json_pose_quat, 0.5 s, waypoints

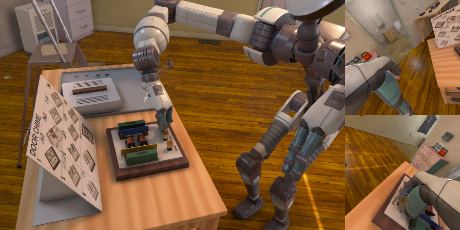R 624 -236 64, -1 -2 -100, 28 96 -2, 12, tips 21 42 153, 34 72 154, 10 75 154. L 617 291 295, 0 0 -100, -100 -9 0, 119, tips 22 14 152, 30 -130 154, 6 -130 154. Base. Camera 1180 470 732, -54 -62 -57, -78 63 5
{"right": {"position": [0.624, -0.236, 0.064], "rotation": [0.003, -0.139, -0.990, 0.011], "gripper": 0.012, "thumb": [0.021, 0.042, 0.153], "index": [0.034, 0.072, 0.154], "middle": [0.010, 0.075, 0.154]}, "left": {"position": [0.617, 0.291, 0.295], "rotation": [0.000, -0.738, 0.675, -0.002], "gripper": 0.119, "thumb": [0.022, 0.014, 0.152], "index": [0.030, -0.130, 0.154], "middle": [0.006, -0.130, 0.154]}, "base": [0.000, 0.000, 0.000]}

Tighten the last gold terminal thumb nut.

{"right": {"position": [0.623, -0.235, 0.063], "rotation": [-0.001, -0.443, -0.896, 0.008], "gripper": 0.000, "thumb": [0.028, 0.078, 0.137], "index": [0.031, 0.057, 0.148], "middle": [0.008, 0.056, 0.145]}, "left": {"position": [0.617, 0.291, 0.294]}}
